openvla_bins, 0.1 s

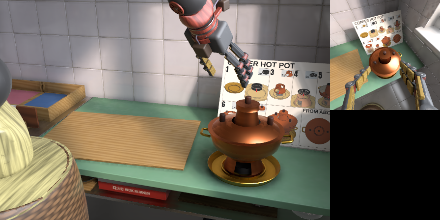R 161 -93 961, 42 50 76, 78 23 -58, 90. Camera 1419, -3 -92 -39

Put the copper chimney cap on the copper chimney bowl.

done
